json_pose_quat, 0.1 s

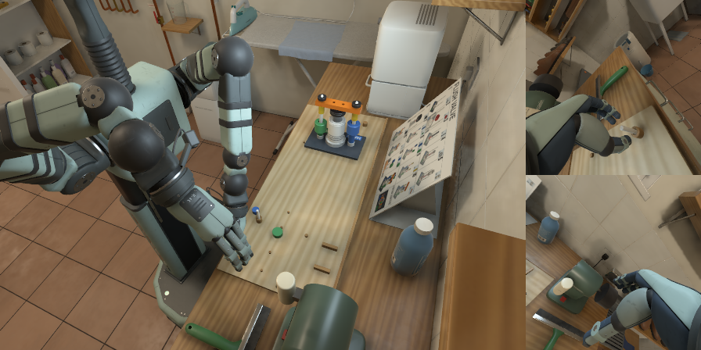R 538 -190 417, 0 0 -100, 100 0 0, 81, tips 13 -10 103, 18 89 104, 3 90 105, -11 90 102. L 405 -78 76, 0 0 -100, -49 87 0, 30, tips 13 -18 104, 20 -60 105, 5 -60 105, -8 -34 55. Base. Camera 786 -354 883, -44 50 -75, 81 57 -9
{"right": {"position": [0.538, -0.190, 0.417], "rotation": [0.001, -0.707, -0.707, 0.000], "gripper": 0.081, "thumb": [0.013, -0.010, 0.103], "index": [0.018, 0.089, 0.104], "middle": [0.003, 0.090, 0.105], "ring": [-0.011, 0.090, 0.102]}, "left": {"position": [0.405, -0.078, 0.076], "rotation": [0.001, -0.254, 0.967, 0.001], "gripper": 0.030, "thumb": [0.013, -0.018, 0.104], "index": [0.020, -0.060, 0.105], "middle": [0.005, -0.060, 0.105], "ring": [-0.008, -0.034, 0.055]}, "base": [0.000, 0.000, 0.000]}

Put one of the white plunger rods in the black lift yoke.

{"right": {"position": [0.537, -0.190, 0.417]}, "left": {"position": [0.405, -0.078, 0.066], "gripper": 0.024, "thumb": [0.013, -0.021, 0.104], "index": [0.020, -0.056, 0.105], "middle": [0.005, -0.057, 0.105], "ring": [-0.008, -0.033, 0.055]}}
